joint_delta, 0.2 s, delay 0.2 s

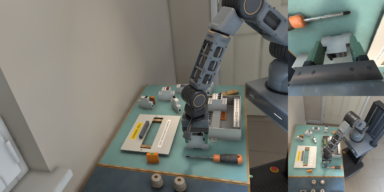R joints -9 41 110 -1 29 -53, 481 68 59, 0 0 -100, 89 -45 0, 61. Torso joints 547. Base. Camera 739 797 703, -10 -87 -49, -97 20 -16

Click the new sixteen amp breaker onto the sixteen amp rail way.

R500500500500500500456
